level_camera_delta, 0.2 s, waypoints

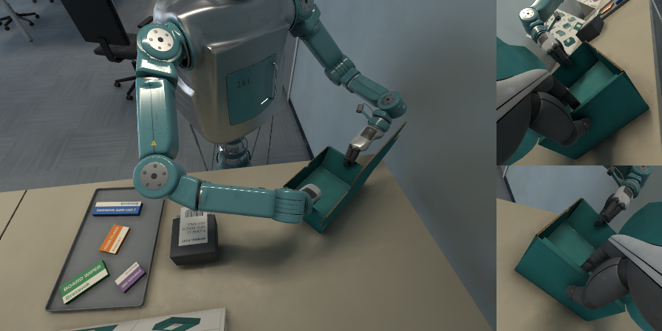R 169 625 335, 8 99 6, 74 -10 66, 0, tips 15 36 123, 17 56 124, 7 45 61. L 346 617 505, -14 97 -18, 67 23 70, 0, tips 15 -39 121, 16 -62 124, 7 -45 63. Base. Camera 1464, 0 78 62, 100 0 0

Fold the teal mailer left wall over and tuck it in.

R501508502501500501500t502510497i501495498m500500501 L498513500489500514500t504473487i507533484m500500500
